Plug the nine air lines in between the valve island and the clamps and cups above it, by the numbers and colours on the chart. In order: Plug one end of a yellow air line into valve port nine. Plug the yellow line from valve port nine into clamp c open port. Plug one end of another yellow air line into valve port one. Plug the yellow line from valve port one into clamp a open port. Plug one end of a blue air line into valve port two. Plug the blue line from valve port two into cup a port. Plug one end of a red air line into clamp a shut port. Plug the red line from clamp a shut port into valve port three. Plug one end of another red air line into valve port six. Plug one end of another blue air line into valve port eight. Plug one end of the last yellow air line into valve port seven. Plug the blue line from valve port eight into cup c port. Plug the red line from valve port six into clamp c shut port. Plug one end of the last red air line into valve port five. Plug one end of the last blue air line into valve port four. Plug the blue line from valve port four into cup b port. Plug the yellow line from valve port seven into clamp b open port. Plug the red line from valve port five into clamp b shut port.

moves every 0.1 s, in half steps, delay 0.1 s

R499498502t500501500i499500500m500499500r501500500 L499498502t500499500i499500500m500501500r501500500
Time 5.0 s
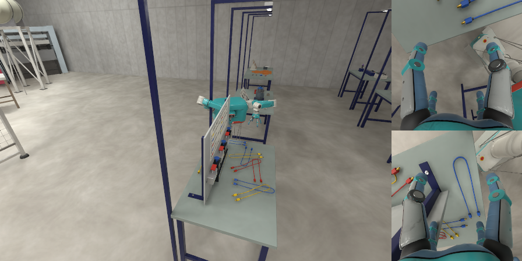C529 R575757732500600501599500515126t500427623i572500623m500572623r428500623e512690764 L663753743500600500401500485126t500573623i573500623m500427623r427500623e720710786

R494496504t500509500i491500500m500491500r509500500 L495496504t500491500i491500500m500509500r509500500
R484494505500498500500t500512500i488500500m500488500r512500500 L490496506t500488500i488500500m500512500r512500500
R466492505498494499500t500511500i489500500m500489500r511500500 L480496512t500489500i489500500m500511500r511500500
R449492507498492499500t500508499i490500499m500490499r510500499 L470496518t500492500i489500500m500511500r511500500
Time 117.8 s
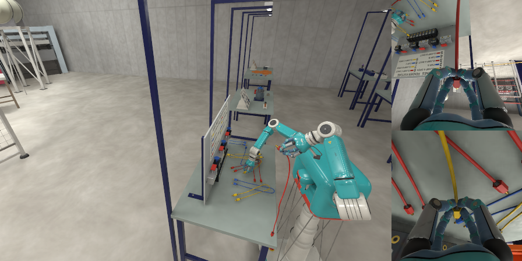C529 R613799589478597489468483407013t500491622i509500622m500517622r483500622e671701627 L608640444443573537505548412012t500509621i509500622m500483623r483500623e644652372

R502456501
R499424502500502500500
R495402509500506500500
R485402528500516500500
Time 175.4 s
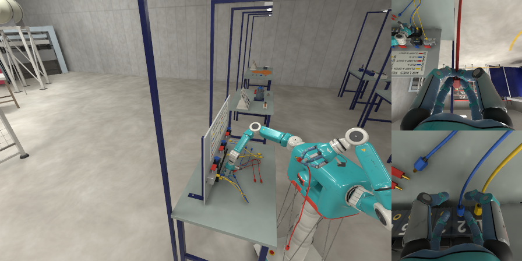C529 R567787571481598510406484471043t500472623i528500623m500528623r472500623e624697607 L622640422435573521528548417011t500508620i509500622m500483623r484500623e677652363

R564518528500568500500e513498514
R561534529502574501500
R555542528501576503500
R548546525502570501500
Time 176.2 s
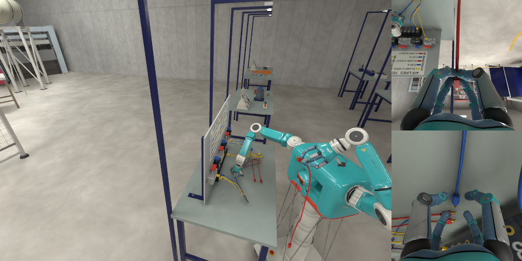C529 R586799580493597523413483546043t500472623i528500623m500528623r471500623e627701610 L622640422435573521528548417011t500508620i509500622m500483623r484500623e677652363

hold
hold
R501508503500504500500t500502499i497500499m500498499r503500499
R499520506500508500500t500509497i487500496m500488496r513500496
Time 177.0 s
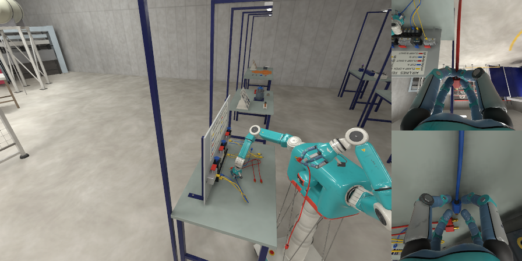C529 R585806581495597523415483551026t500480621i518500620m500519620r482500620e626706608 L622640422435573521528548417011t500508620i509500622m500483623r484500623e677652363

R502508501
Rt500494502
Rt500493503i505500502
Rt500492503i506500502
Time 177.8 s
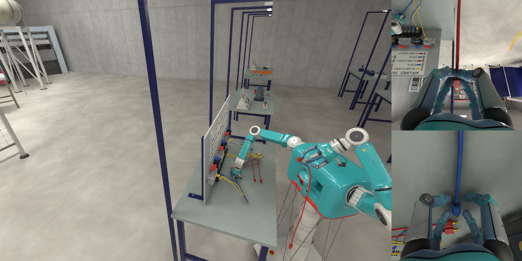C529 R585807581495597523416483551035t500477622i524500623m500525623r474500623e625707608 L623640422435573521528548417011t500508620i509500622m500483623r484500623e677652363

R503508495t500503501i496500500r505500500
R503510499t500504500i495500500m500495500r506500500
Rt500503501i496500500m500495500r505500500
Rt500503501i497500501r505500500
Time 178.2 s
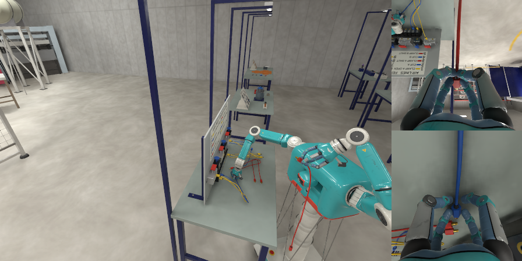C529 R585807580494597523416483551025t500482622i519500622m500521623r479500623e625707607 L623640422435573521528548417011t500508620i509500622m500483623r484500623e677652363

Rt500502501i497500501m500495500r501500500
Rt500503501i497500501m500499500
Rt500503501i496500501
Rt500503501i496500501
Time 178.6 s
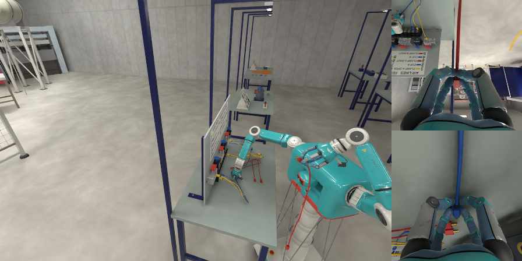C529 R585807580494597523416483551019t500487622i515500623m500519624r480500624e625707608 L623640422435573521528548417011t500508620i509500622m500483623r484500623e677652363

Rt500503501i496500501
Rt500504500i495500500m500500499
Rt500505500i494500500
Rt500505500i494500500
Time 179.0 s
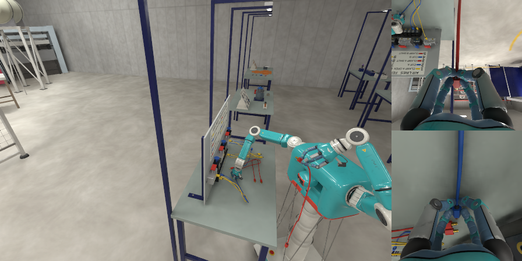C529 R585807580494597523416483551017t500490623i511500624m500520623r480500624e625707607 L623640422435573521528548417011t500508620i509500622m500483623r484500623e677652363

Rt500503499i498500499r502500499
R502506505t500507496i489500494m500489496r512500495
R502502505t500509495i487500493m500488496r513500495
R503488504t500508496i489500494m500490496r510500496e498486499
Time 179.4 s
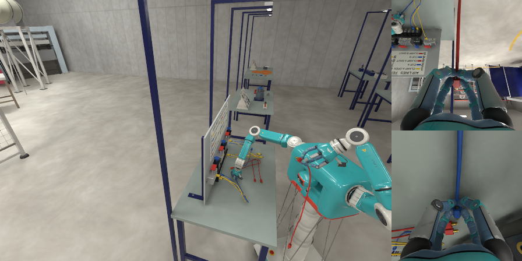C529 R585807580494597523416483551014t500491624i510500624m500519623r483500623e625707608 L623640422435573521528548417011t500508620i509500622m500483623r484500623e677652363

R504474502i487500494m500489496r511500496
R500460500t500509495i486500493m500488495r512500495
R502454501t500510494i485500492m500487494r513500494
R500466500t500511494i484500491m500486493r515500493
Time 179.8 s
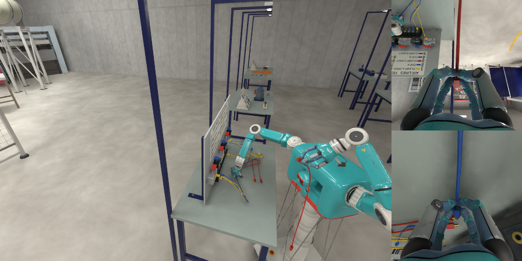C529 R585802580495597523416483551014t500491624i510500624m500518623r483500623e626704608 L622640422435573521528548417011t500508620i509500622m500483623r484500623e677652363

Rt500512493i482500490m500484492r516500492
R501496498t500513493i481500489m500483492r517500492
Rt500514492i480500488m500482491r518500491
Ri479500487m500481490r519500490
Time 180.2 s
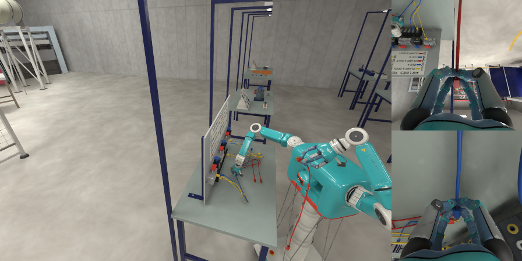C529 R585799580495597523415483551013t500491624i510500624m500518623r483500623e627701609 L622640422435573521528548417011t500508620i509500622m500483623r484500623e677652363

Rt500515491i478500486m500480489r521500489
Rt500516490i477500485m500478488r522500488
Rt500517490i476500484m500477487r523500487
Rt500518489i475500483m500476486r524500486
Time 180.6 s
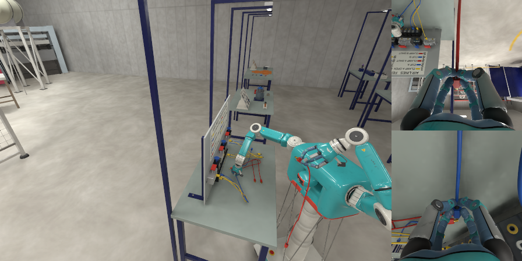C529 R585799580495597523415483551013t500491624i509500624m500518623r483500623e626701609 L622640422435573521528548417011t500508620i509500622m500483623r484500623e677652363

Rt500519488i474500482m500475485r525500485
Rt500519487i473500480m500474484r526500483
R501492498500496500500t500520486i472500479m500473483r527500482
R496478494500488500500t500521486i471500478m500472482r528500481
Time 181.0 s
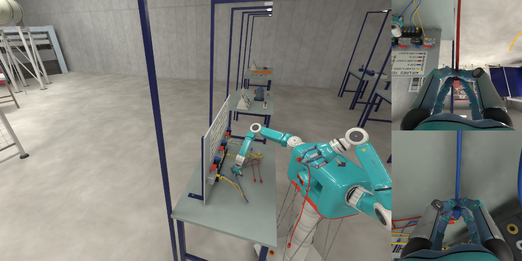C529 R585799580495597523415483550013t500491623i509500623m500518623r483500623e626701609 L622640422435573521528548417011t500508620i509500622m500483623r484500623e677652363

R490458484500476500500t500521485i470500477m500471481r529500480
R484436469500458500500t500522484i469500476m500470480r530500479
R478416459500444500500t500523484i468500475m500469479r531500478
R472406450498436499500t500523483i468500474m500468478r532500477
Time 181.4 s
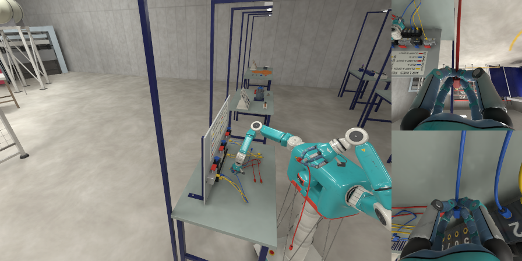C529 R582789575489597521406483529013t500491623i509500623m500518623r483500623e627697610 L622640422435573521528548417011t500508620i509500622m500483623r484500623e677652363

R468404443498432499500t500524482i467500473m500468477r533500476
R466406440498432499500t500523483i468500474m500469478r532500477e492462485
R464414439501436498500e485464477
R458424438501446498500
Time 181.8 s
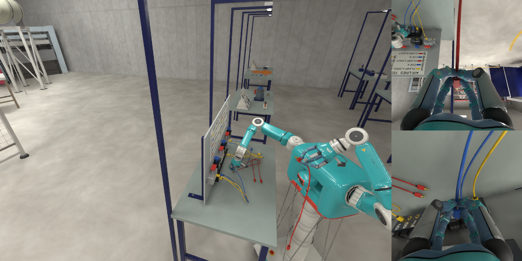C529 R575769563482598512403484481012t500491623i508500623m500517623r484500623e627689608 L622640422435573521528548417011t500508620i509500622m500483623r484500623e677652363

R456440446501460498500
R456462464500478500500
R460480482498490499500
R472494497
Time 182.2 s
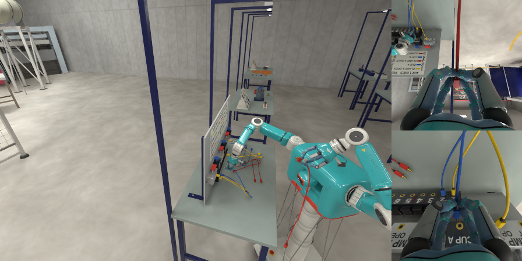C529 R564758552480598507411485457012t500491623i508500623m500517623r484500623e621685600 L622640422435573521528548417011t500508620i509500622m500483623r484500623e677652363

R484500505
hold
R499500502501500503500
hold
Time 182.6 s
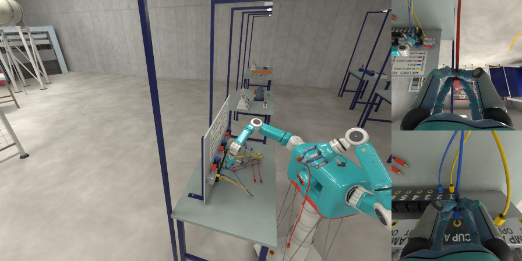C529 R562759553480598507411485457012t500491623i508500623m500517623r484500623e620686600 L622640422435573521528548417011t500508620i509500622m500483623r484500623e677652363

R502498501
hold
R496496503497500496500
R489496503497500492500
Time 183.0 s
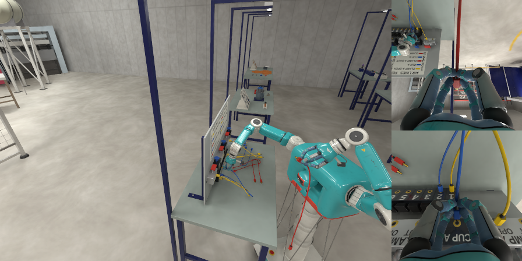C529 R562759553480598507411485457012t500491623i508500623m500517623r484500623e620686600 L622640422435573521528548417011t500508620i509500622m500483623r484500623e677652363

R484496505497500492500
R481496506496500494500
R480498508
R485498508501500498500
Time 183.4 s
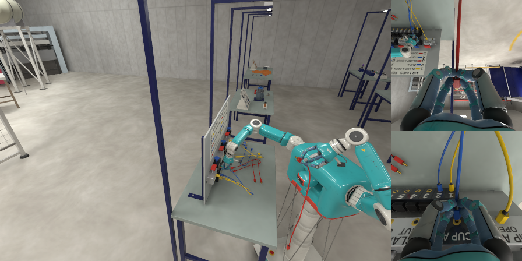C529 R558759554485599505410489457012t500491623i508500623m500517623r484500623e619687598 L622640422435573521528548417011t500508620i509500622m500483623r484500623e677652363

R488496505
R489498503t500526480i466500470m500466474r535500473
Rt500528477i463500465m500463469r537500468
Rt500531474i461500460m500461465r540500464
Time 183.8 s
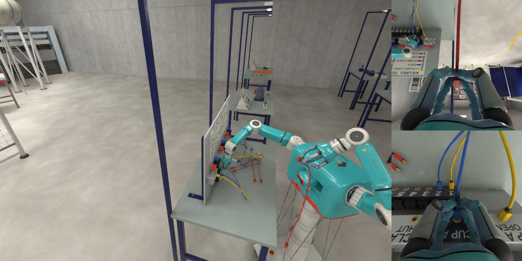C529 R555759555486599505410489457012t500491623i508500623m500517623r484500623e618688597 L623640422435573521528548417011t500508620i509500622m500483623r484500623e677652363

hold
hold
R491498504
R481496506499500502500
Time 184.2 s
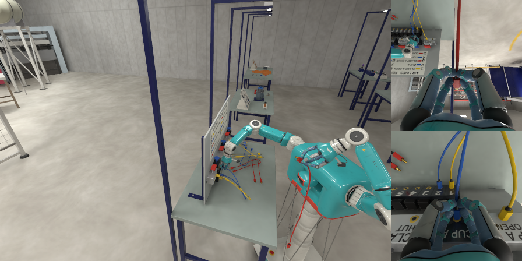C529 R555759555486599505410490457012t500492623i508500622m500517623r484500623e617688596 L623640422435573521528548417011t500508620i509500622m500483623r484500623e677652363

R473496509
R469496513
R475498510
Rm500461465
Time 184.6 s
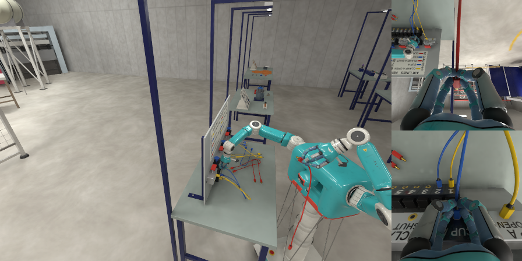C529 R553759556487599505410490457011t500492623i508500622m500517623r484500623e616689595 L624640422435573521528548417011t500508620i509500622m500483623r484500623e677652363

hold
hold
R492498503
R507498499e507488508
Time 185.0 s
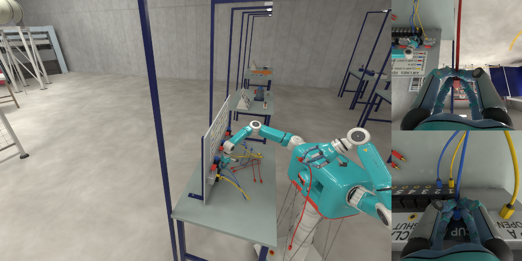C529 R553759556487599505410490457011t500492623i508500622m500517623r484500623e616689595 L624640422435573521528548417011t500508620i509500622m500483623r484500623e677652363

R510498498
hold
hold
R508498497
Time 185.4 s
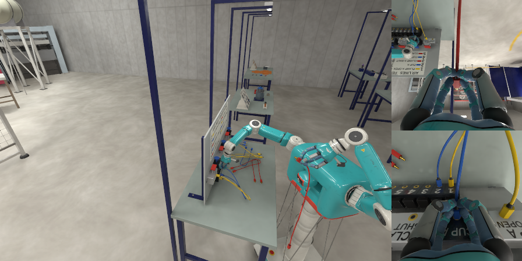C529 R554759556484599505410488457012t500492623i507500622m500517623r484500623e618688596 L622640422435573521528548417011t500508620i509500622m500483623r484500623e677652363

Rt500530474i462500461
R506498496t500524481i468500471m500466474r534500473
R505498498t500505493i490500490m500484490r516500490
Rt500488499i512500500m500504499r496500499
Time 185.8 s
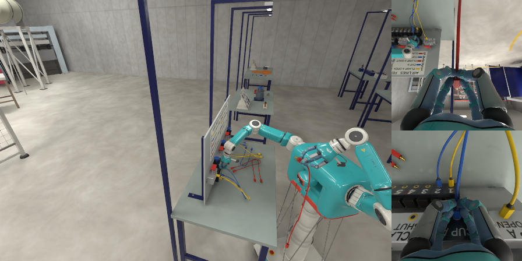C529 R554759556485599505410488457012t500491623i508500622m500517623r484500623e617688596 L622640422435573521528548417011t500508620i509500622m500483623r484500623e677652363

Rt500484500i517500501m500508500r492500500
Rt500483501i518500502m500509501r491500501
Rt500491501i512500501m500508501r492500501
Rt500498501i504500501m500503501r496500501
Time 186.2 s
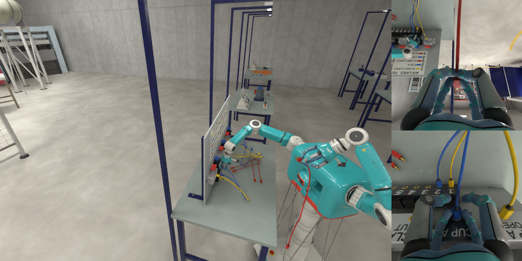C529 R554759555485599505410488457035t500475623i524500623m500524622r477500623e617688596 L623640422435573521528548417011t500508620i509500622m500483623r484500623e677652363

R500496500r500500501
Ri499500500r501500500
Rt500501500
Ri499500500m500500501
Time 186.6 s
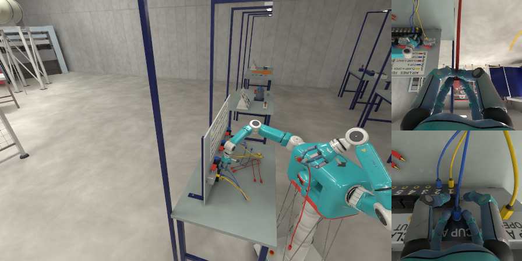C529 R554759555485599505410489457037t500475624i525500623m500525623r475500623e617688596 L622640422435573521528548417011t500508620i509500622m500483623r484500623e677652363

hold
hold
Rm500499500
R502498501m500499499
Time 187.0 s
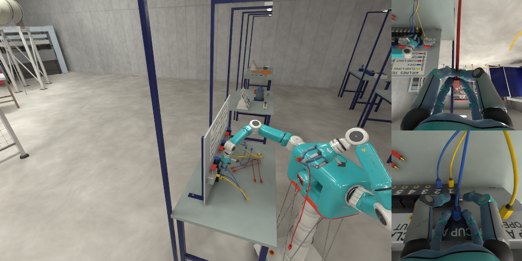C529 R554759555485599505410488457036t500475624i525500623m500525624r475500623e617688596 L622640422435573521528548417011t500508620i509500622m500483623r484500623e677652363

hold
hold
hold
Rm500501500
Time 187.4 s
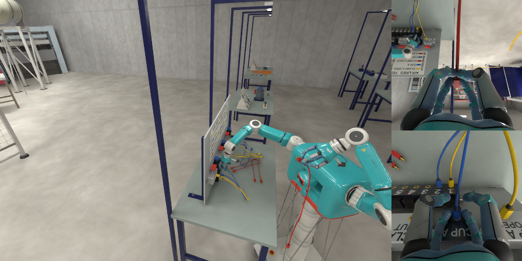C529 R554759555485599505410488457035t500475624i525500623m500524623r475500623e617688596 L622640422435573521528548417011t500508620i509500622m500483623r484500623e677652363

hold
hold
hold
Rm500501500
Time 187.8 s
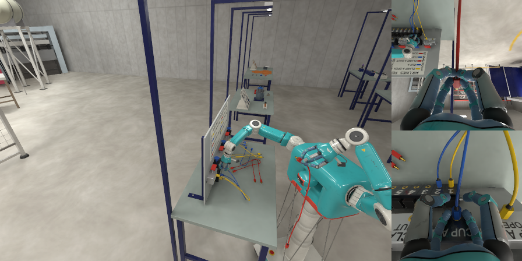C529 R554759555485599505410488457035t500475624i525500623m500524623r475500623e617688596 L622640422435573521528548417011t500508620i509500621m500483623r484500623e677652363

hold
hold
hold
Rm500501500
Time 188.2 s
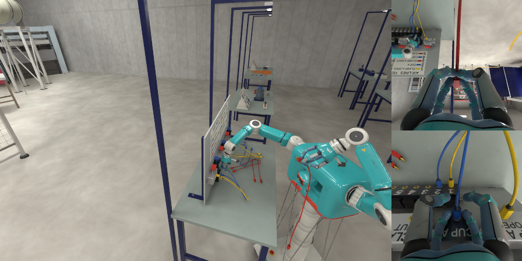C529 R554759555485599505410488457036t500475624i525500623m500524623r475500623e617688596 L622640422435573521528548417011t500508620i509500621m500483623r484500623e677652363

hold
hold
hold
hold
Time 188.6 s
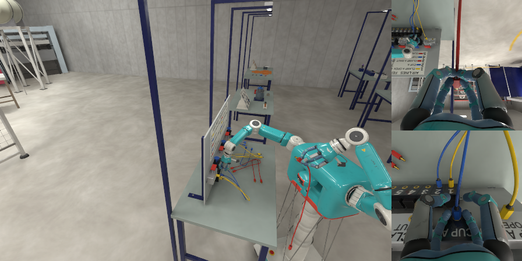C529 R554759555485599505410488457036t500475624i525500623m500524623r475500623e617688596 L622640422435573521528548417011t500508620i509500621m500483623r484500623e677652363

hold
hold
Rm500502500
hold
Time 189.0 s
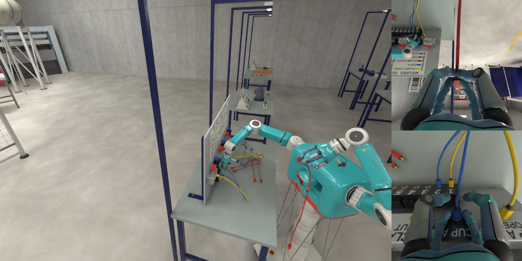C529 R554759555485599505410488457036t500475624i525500623m500524623r475500623e617688596 L622640422435573521528548417011t500508620i509500621m500483623r484500623e677652363

hold
hold
hold
Rm500501501
